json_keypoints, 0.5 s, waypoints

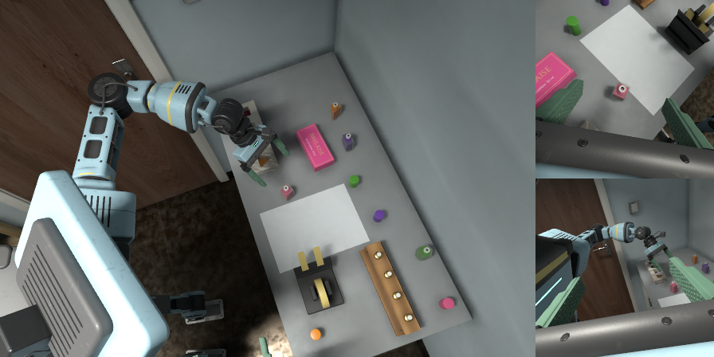R 379 -50 442, -15 99 -7, 99 15 -2, 110. L 476 413 176, 46 -42 -79, -67 -74 1, 103. Base. Camera 531 -26 1171, -7 38 -92, 99 -9 -11
{"right": {"points": [397.4, -168.6, 450.9, 314.8, -60.2, 443.8, 443.2, -40.4, 441.1]}, "left": {"points": [421.3, 462.9, 270.2, 434.7, 367.2, 176.1, 517.2, 458.5, 175.5]}, "base": [0.0, 0.0, 0.000]}

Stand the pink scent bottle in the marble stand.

{"right": {"points": [397.3, -168.6, 450.9, 314.7, -60.2, 443.8, 443.1, -40.4, 441.1]}, "left": {"points": [401.0, 410.8, 247.6, 463.3, 348.4, 153.4, 484.4, 440.9, 153.9]}}
